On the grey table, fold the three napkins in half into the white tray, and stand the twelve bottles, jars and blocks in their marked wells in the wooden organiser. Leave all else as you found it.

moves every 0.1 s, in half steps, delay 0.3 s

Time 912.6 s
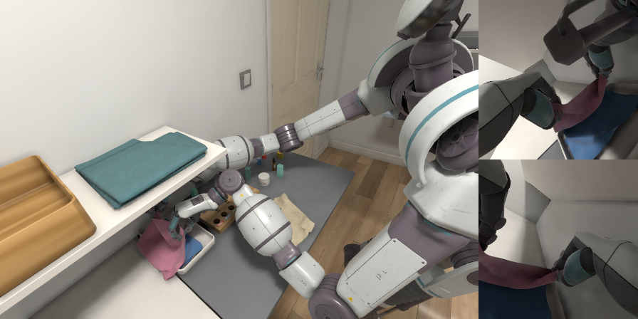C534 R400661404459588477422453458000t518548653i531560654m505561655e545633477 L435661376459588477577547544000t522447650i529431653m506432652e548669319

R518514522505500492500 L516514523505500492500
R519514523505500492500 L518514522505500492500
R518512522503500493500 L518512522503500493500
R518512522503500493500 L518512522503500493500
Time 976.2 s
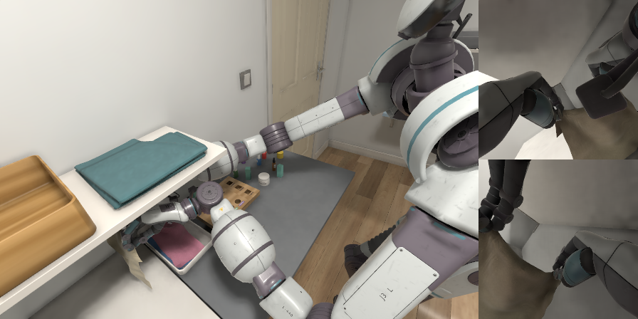C534 R376642379437569465439428466000t521554651i529567653m506567653e527621457 L410637351434565463557576533000t521446650i530433653m505432653e532656295

hold
hold
hold
hold
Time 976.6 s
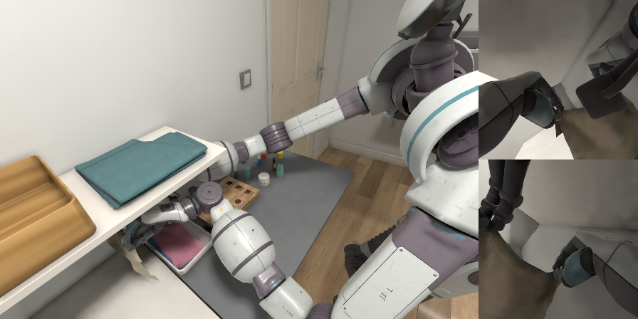C534 R376642379437569465439428466000t521554651i529567653m506567653e527621457 L410637351434565463557576533000t521446650i530433653m505432653e532656295

hold
hold
hold
hold
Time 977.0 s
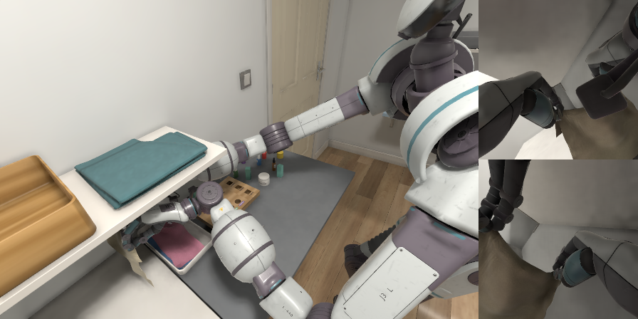C534 R376642379437569465439428466000t521554651i529567653m506567653e527621457 L410637351434565463557576533000t521446650i530433653m505432653e532656295

hold
hold
hold
hold
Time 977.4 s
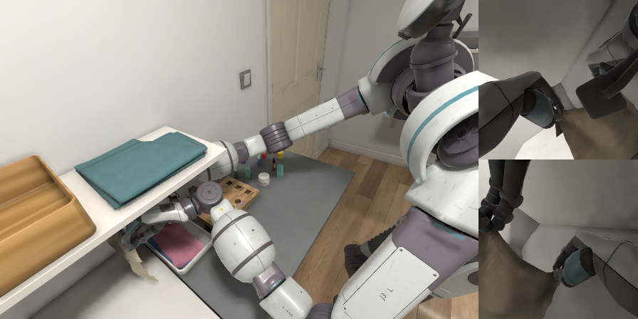C534 R376642379437569465439428466000t521554651i529567653m506567653e527621457 L410637351434565463557576533000t521446650i530433653m505432653e532656295

hold
hold
hold
hold
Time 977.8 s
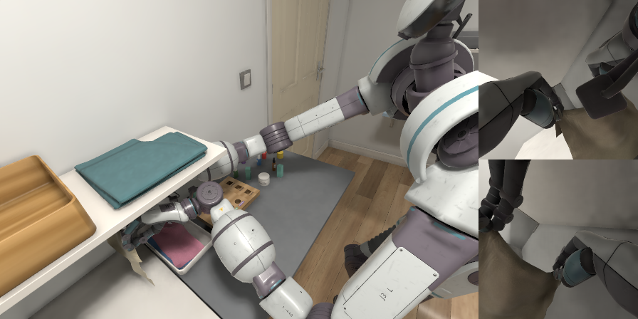C534 R376642379437569465439428466000t521554651i529567653m506567653e527621457 L410637351434565463557576533000t521446650i530433653m505432653e532656295

hold
hold
hold
hold
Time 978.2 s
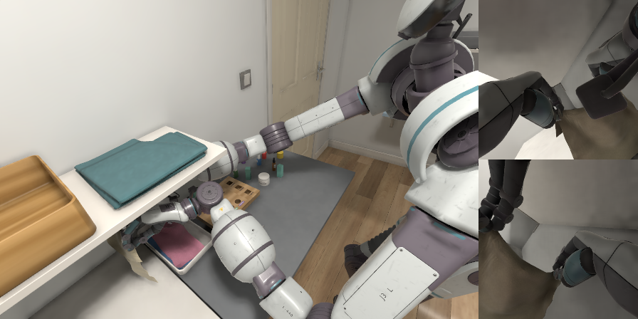C534 R376642379437569465439428466000t521554651i529567653m506567653e527621457 L410637351434565463557576533000t521446650i530433653m505432653e532656295

hold
hold
hold
hold
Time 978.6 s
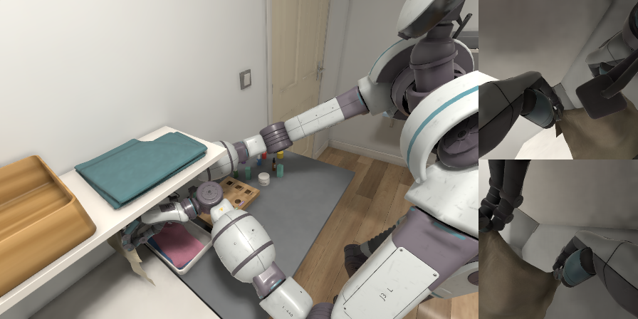C534 R376642379437569465439428466000t521554651i529567653m506567653e527621457 L410637351434565463557576533000t521446650i530433653m505432653e532656295

hold
hold
hold
R505500504 L505502504
R511500507 L511504507
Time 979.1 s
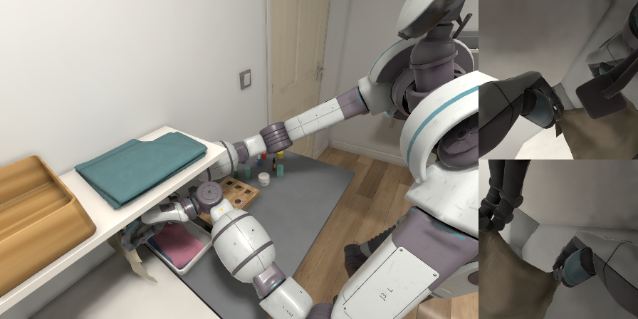C534 R376642379437569465439428466000t521554651i529567653m506567653e527621457 L410637351434565463557576533000t521446650i530433653m505432653e532656295

R516502511 L516506511501498497500
R519500512 L519506512
R521500515500502500500 L521508515501500497500
R524502516 L522512517501500497500e507506503
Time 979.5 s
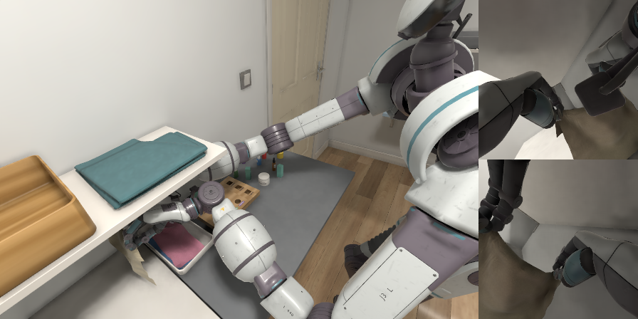C534 R378643380437570465439428466000t521554651i529567653m506567653e529624458 L412638352434566463557575533000t521446650i530433653m505432653e533657296

R525500518 L523510519502500496500
R523500519 L523506519
R524504520 L524508520501500497500
R522504520 L523510521500500496500
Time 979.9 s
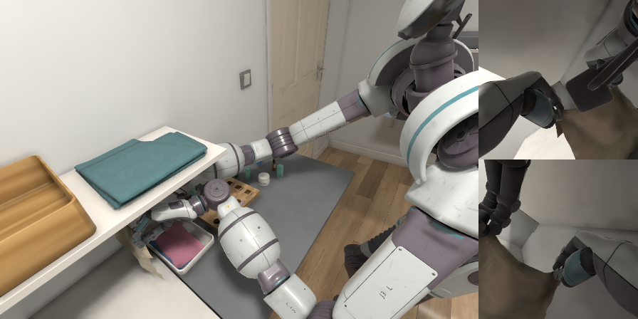C534 R383642383437570466439428467000t521554651i529567653m506567653e535630460 L416640356436567464558574534000t521446650i530433653m505432653e535659297

R522502520499500498500 L522508520501500494500
R522504520 L520508518
R522504520 L522508520502498496500
R523506521502500499500 L523508521e504506514
